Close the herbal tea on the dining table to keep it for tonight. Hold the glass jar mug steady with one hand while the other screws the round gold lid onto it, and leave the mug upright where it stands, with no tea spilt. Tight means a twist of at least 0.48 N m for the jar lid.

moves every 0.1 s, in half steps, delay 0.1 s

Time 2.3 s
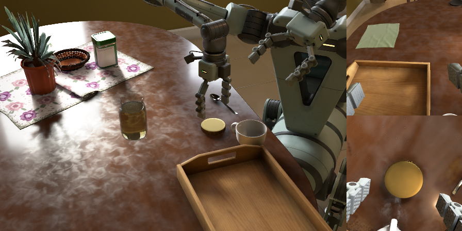C533 R521694554500600500565500576097e479628627 L549638503428553455446496584116e677610520

R500514502500490500500 L493498489493504507500
L498498496
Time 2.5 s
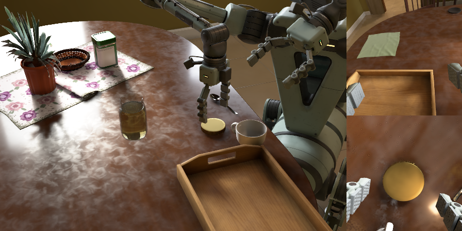C533 R521696554500600500560500580097e478630627 L548637501424548455448498585116e678612518

hold
R500500500
R500500500500500500497
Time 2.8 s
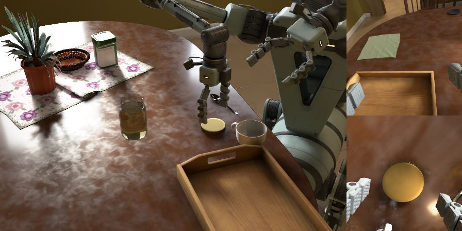C533 R521696554500600500560500580097e478630627 L547637501424547455448498585116e678612518

R500514498
R498534498500500500493
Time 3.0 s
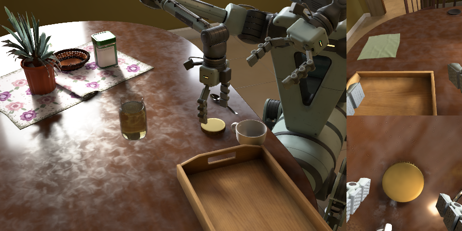C533 R521697554500600500560500580097e478630627 L547637501424547455448498585116e678612518

R498544498
R500540500500500500496e497508494
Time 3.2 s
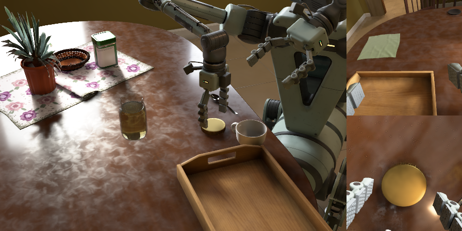C533 R521701553500600500560500580090e477631626 L547637501424547455448498585116e678612518

R502528500e498502498
R500516500
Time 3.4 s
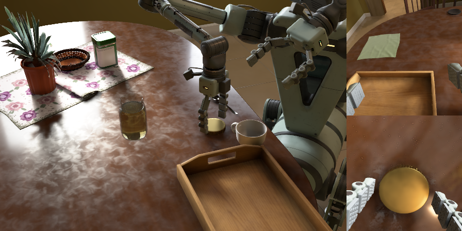C533 R521705553500600500560500580086e477633625 L547637501424547455448498585116e678612518

R500508498
hold
